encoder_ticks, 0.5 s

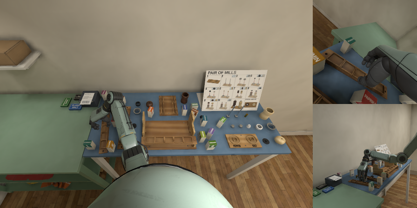R joints -28 30 74 38 -92 -71, 537 391 59, -1 3 -100, -25 97 3, 45, tips 20 24 149, 31 88 150, 8 89 149, -13 48 79. Torso joints 722. Base. Head 5 50. Camera 106 6 837, 64 5 -77, 8 -100 0
1730,2386,2886,2476,1001,1238,45,20,24,149,31,88,150,8,89,149,-13,48,79,722,0,0,2048,2100,2621

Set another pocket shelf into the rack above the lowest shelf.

1729,2382,2860,2475,1027,1220,45,20,24,149,31,87,150,8,89,149,-13,48,79,722,0,0,2048,2100,2621
